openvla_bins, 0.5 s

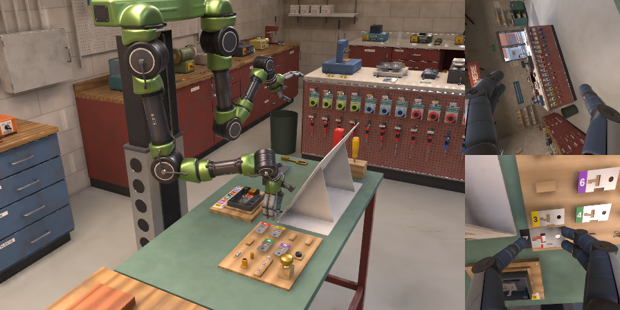R 158 210 1603, 4 93 37, -51 34 -79, 54, tips 0 -33 145, 12 38 146, -12 38 146. L 304 -333 2102, 83 10 55, -35 85 39, 120, tips 0 69 145, 12 -68 147, -12 -68 147. Base. Camera 1760, -3 -93 -38

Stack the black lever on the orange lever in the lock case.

91 94 205 126 129 128 79 128 128 128 128 128 128 128 128 128 128 128 128 128 128 128 243 128 128 128 128 128 128 128 128 128 128 128 128
